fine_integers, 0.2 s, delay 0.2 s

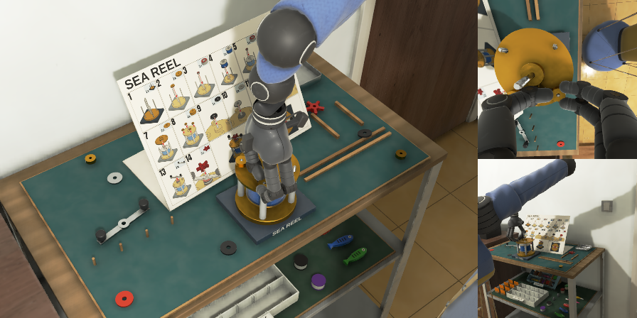R 589 -5 134, 1 0 -100, -96 27 -1, 9, tips 0 -18 157, 15 12 159, -15 14 160. Base. Camera 54 594 1039, 49 -49 -72, -70 -72 1
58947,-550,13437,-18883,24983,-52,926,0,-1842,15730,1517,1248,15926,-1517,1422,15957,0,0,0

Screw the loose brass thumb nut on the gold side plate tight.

58908,-515,13516,-19128,24818,-49,287,0,-1741,15726,1517,1145,15924,-1517,1320,15956,-3,1,3
